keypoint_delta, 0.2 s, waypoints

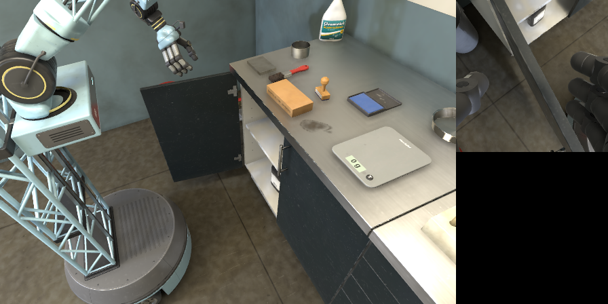R -225 596 1129, 50 85 -17, -31 0 -95, 88, tips 0 -60 176, 30 48 178, 0 51 178, -30 53 178. Camera 1505, -6 72 69, 100 8 0

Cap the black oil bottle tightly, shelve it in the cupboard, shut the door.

R459502541496500494503501510t500505500i500495500m500495500r500495500
